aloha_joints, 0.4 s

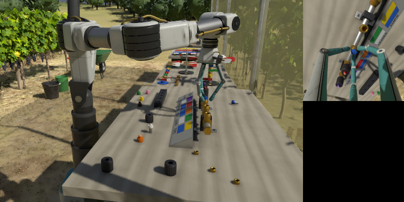R joints 94 50 -83 89 -90 96 57, 569 -229 91, 0 1 -100, -95 30 0, 27, tips 0 -19 199, 18 10 199, -18 10 199. Torso joints 303. Base. Camera 328 -1156 387, 2 95 -31, 100 -2 0
[1.643, 0.873, -1.455, 1.560, -1.572, 1.683, 0.992, 0.16, 0.000, -0.019, 0.199, 0.018, 0.010, 0.199, -0.018, 0.010, 0.199, 0.303, 0.000, 0.000, 0.000]

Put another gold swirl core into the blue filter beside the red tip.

[1.661, 0.869, -1.447, 1.556, -1.562, 1.704, 0.993, 0.17, 0.000, -0.022, 0.199, 0.019, 0.011, 0.199, -0.018, 0.011, 0.199, 0.303, 0.000, 0.000, 0.000]
